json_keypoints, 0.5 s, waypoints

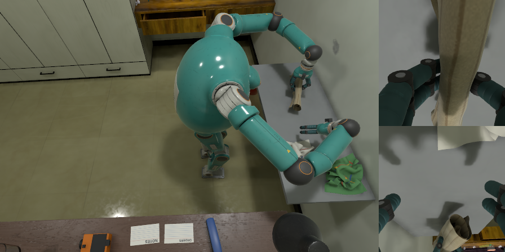R 459 -209 910, 0 50 -87, -100 0 0, 101, tips 0 -60 145, 12 58 147, -12 58 146. L 444 68 908, 0 -2 -100, 95 -31 0, 12, tips 0 31 145, 12 3 145, -12 2 145. Base. Camera -124 -741 1840, -3 53 -85, 100 -2 -5
{"right": {"points": [459.7, -268.9, 1014.5, 519.4, -209.3, 910.0, 398.9, -209.4, 910.6], "thumb": [0.0, -59.6, 145.3], "index": [11.5, 58.3, 146.5], "middle": [-11.5, 57.8, 146.3]}, "left": {"points": [444.2, 70.7, 1028.2, 459.0, 63.1, 908.3, 428.8, 72.9, 908.1], "thumb": [0.0, 31.3, 144.7], "index": [11.5, 3.0, 144.9], "middle": [-11.5, 1.9, 145.4]}, "base": [0.0, 0.0, 0.000]}

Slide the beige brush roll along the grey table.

{"right": {"points": [459.7, -268.9, 1014.5, 519.2, -209.3, 910.1, 399.1, -209.4, 910.6], "thumb": [0.0, -59.1, 144.9], "index": [11.5, 58.4, 146.1], "middle": [-11.5, 58.2, 146.3]}, "left": {"points": [445.9, 143.8, 1028.3, 452.2, 133.4, 908.5, 439.3, 148.7, 908.1], "thumb": [0.0, 24.2, 142.9], "index": [11.5, 7.7, 142.7], "middle": [-11.5, 7.2, 142.7]}}
